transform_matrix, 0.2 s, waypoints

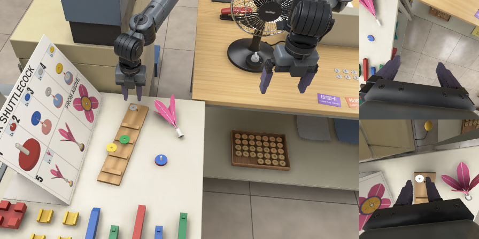R 269 -410 64, 0 0 -100, 9 100 0, 35. L 465 -4 300, 0 0 -100, 0 100 0, 94. Base. Camera 1069 -350 917, -63 8 -77, 7 100 5
right matrix: -0.996 0.085 -0.002 0.269 0.085 0.996 0.004 -0.410 0.002 0.003 -1.000 0.064; gripper: 0.035
left matrix: -1.000 0.000 0.000 0.465 0.000 1.000 0.000 -0.004 0.000 0.000 -1.000 0.300; gripper: 0.094
base: 0.000 0.000 0.000

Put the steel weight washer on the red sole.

right matrix: -0.996 0.087 -0.002 0.268 0.087 0.996 0.000 -0.411 0.002 0.000 -1.000 0.053
left matrix: -1.000 0.000 0.000 0.464 0.000 1.000 0.000 -0.005 0.000 0.000 -1.000 0.300
